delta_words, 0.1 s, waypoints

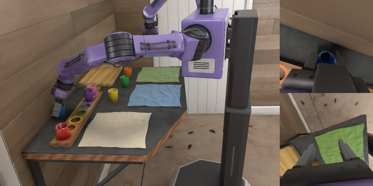R 41 398 1539, 0 100 0, 96 0 -29, 70. L -412 505 958, -42 91 -2, -5 0 100, 47. Base. Camera 540, -3 42 91, 100 8 0

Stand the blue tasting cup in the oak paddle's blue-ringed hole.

R right 0 L right 8 up 42 away 2 tipaway 0 close 4 B500500500
